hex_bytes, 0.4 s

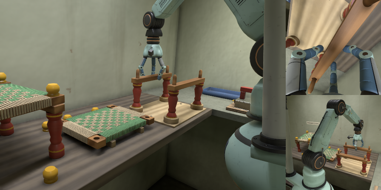R 53 170 1012, 3 100 -1, -79 3 62, 58, tips 0 -38 147, 31 19 146, -31 19 147. Base. Camera 322, 1 25 97, 100 -5 0

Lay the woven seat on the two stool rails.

7FD7F3695800800800953800800800800800800800800800800800800
